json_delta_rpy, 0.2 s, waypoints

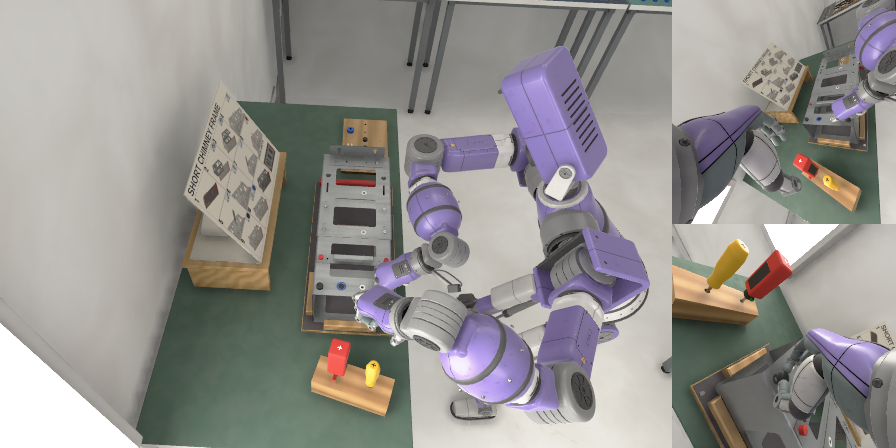R 465 128 160, 16 -32 -93, 92 38 3, 5, tips 17 33 106, 18 60 109, 6 45 65, -10 42 58. L 498 353 393, 0 0 -100, -68 73 0, 60, tips 15 -9 124, 24 -84 125, 6 -84 125, -10 -40 66. Base. Camera 580 769 1211, 1 -62 -78, -100 -5 3

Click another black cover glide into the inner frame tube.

{"right": {"position": {"x": 0.9, "y": 0.0, "z": -3.0}, "rotation": {"roll": 0.0, "pitch": 0.5, "yaw": 0.0}, "grip": 0.01, "thumb": {"thumb_x": -0.4, "thumb_y": 1.7, "thumb_z": -1.6}, "index": {"index_x": 0.7, "index_y": -4.4, "index_z": -1.7}, "middle": {"middle_x": 0.0, "middle_y": -0.4, "middle_z": -0.1}, "ring": {"ring_x": 0.0, "ring_y": -0.8, "ring_z": 0.5}}, "left": {"position": {"x": 0.2, "y": -0.1, "z": -0.1}, "grip": 0.63, "thumb": {"thumb_x": 0.1, "thumb_y": 0.0, "thumb_z": 0.0}, "index": {"index_x": 0.0, "index_y": 0.2, "index_z": 0.0}, "middle": {"middle_x": 0.0, "middle_y": -0.2, "middle_z": 0.0}, "ring": {"ring_x": 0.0, "ring_y": 0.0, "ring_z": 0.1}}, "base": {"forward": 0.1, "left": 0.0, "turn_left": 0.0}}
